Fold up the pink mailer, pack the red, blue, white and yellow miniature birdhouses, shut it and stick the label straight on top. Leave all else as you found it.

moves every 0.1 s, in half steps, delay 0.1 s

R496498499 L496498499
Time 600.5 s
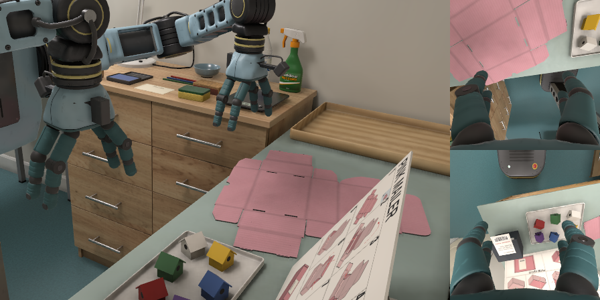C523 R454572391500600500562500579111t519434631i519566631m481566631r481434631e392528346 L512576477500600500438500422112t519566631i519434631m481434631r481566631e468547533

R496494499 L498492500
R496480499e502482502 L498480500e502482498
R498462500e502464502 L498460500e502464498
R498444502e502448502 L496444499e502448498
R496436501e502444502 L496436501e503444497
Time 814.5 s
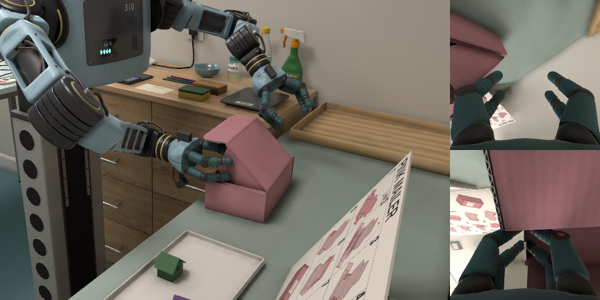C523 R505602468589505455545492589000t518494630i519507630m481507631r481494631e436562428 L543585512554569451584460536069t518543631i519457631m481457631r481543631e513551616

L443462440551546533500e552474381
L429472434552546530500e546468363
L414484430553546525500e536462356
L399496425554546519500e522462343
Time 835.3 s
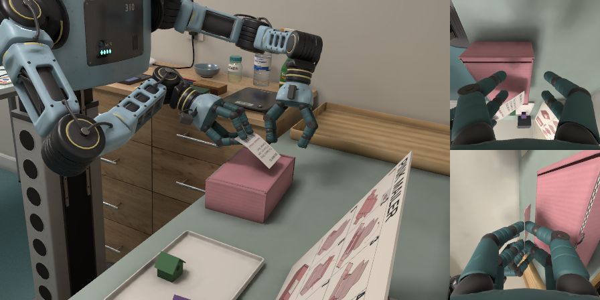C523 R514592490585538462466593515000t518494630i519506630m481505631r481493630e433583443 L541598501488593464592497460057t518537631i519463631m481463631r481537631e522553593

hold
hold
R496514501501500504500 L489500473
R496530501503500508500 L480500448500502500500
R494540502504500509500 L474502429
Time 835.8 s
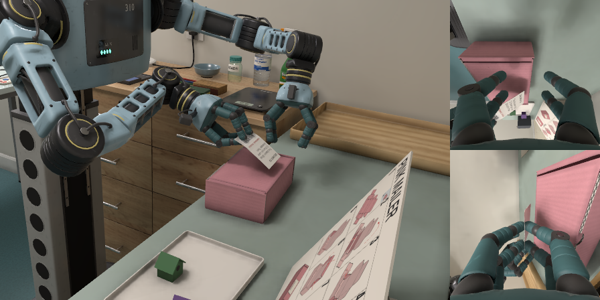C523 R513592490585538462465593515000t518494630i519506630m481505631r481493630e432583443 L541598501488593464592497460057t518537631i519463631m481463631r481537631e522553592

R493538500505500511500 L472502422
R491534501505500511500 L472502422
R492528503505500511500 L470502424
R492518503 L475510430499502498500
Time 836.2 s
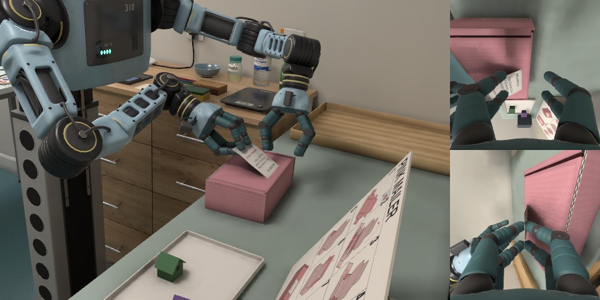C523 R513599490582544463460590518000t518494630i519506630m481505631r481493630e431584444 L537598488487593465591497459058t518537631i519463631m481463631r481537631e522554581

L477520441
L482528459
R498500501 L490532478
R498500501 L494534492
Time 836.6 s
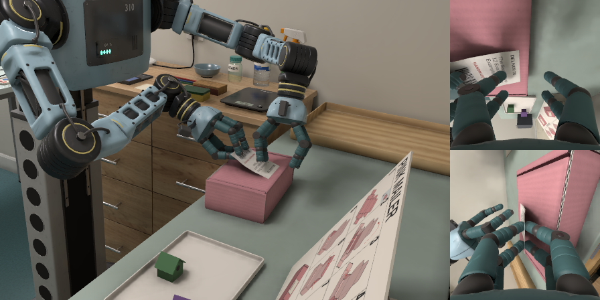C523 R512601490581547464457588519000t518494630i519506630m481505631r481493630e430585444 L533601478487593465591497459058t518537631i519463631m481463631r481537631e521555571

L497530499
L498522501
L498516501
hold
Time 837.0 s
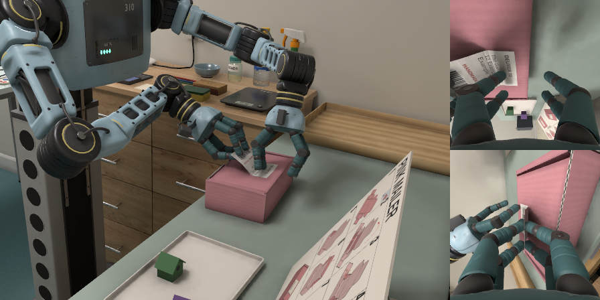C523 R512601490581547464457588519000t518494630i519506630m481505631r481493630e430585444 L533605477487593465591497459058t518537631i519463630m481463631r481537631e521557570

hold
R502496499t500505498i500493497m500491496r500509496
R503496498499500498500t500502499i500498499m500497499r500503499 Li500499502
R505494497t500499500i500501500m500501500r500499500
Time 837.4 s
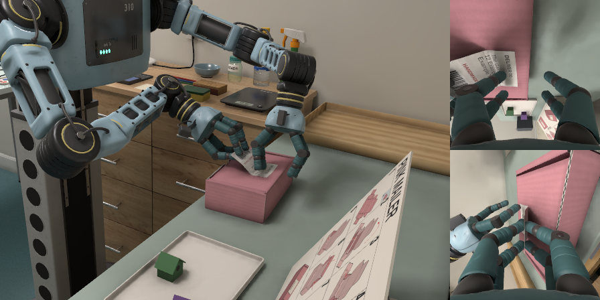C523 R512601490581547464457588519000t518494630i519506630m481505631r481493630e430585444 L532605477486593465591498459057t518537631i519463630m481463631r481537631e521557569

R505494497t500497500i500503500m500503500r500497500
R505496497t500495500i500505500m500505500r500495500
R505498497502500503500t500487500i500513500m500515500r500488500 Li500498502
R503500498505500511500t500490500i500511500m500517499r500490500
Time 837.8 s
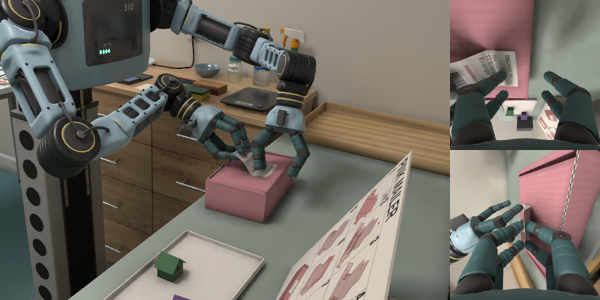C523 R513601490581546464458589519004t518490630i519510630m481508631r481490631e431584444 L532605477486593465591498459057t518537631i519464630m481463631r481537631e521557569

R502502499508500516500t500493500m500516499
R498502501509500518500t500498501i500503501m500511499r500497500 Li500498502
R495502503508500516500
R493500504506500516500 Li500498503
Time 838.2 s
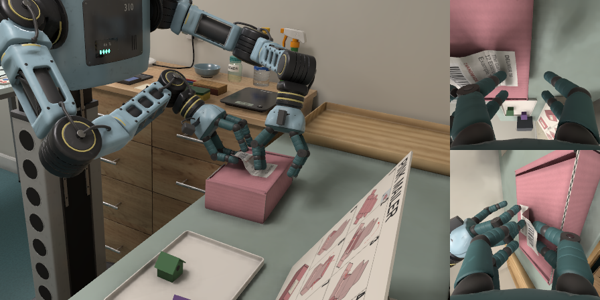C523 R513601489577553466451585522022t518481630i519519631m481524630r481481631e432584444 L532605477486593466591498459057t518537631i519464631m481463631r481537631e521557569

R493500504504500514500m500501500
R493500504504500509500m500499501 Li500497502
R489498505504500507500m500497501
R487498506502500503500m500497501
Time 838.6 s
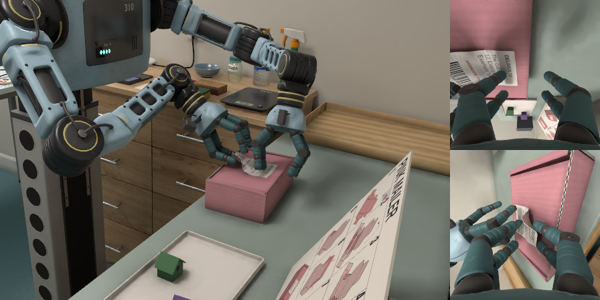C523 R512601490573560467445580524023t518480631i519520632m481526630r481481631e432584445 L533604477486593466591498458058t518537631i519463632m481463631r481537631e521556569

R487498506m500496500
R488498508m500497500
R488498508
Rm500498500
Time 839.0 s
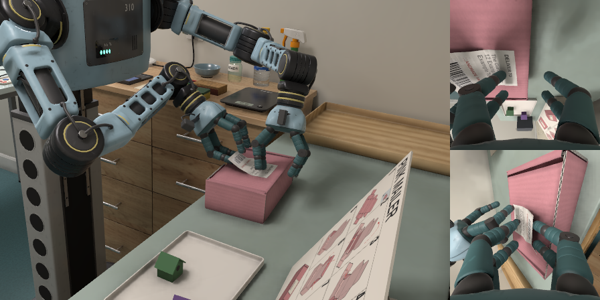C523 R511601491572561468444579525023t518480631i519519632m481521631r481481631e432584445 L533604477486593466591498458058t518537631i519463632m481463631r481537631e521556569

L498516501
hold
hold
Li500496501
hold
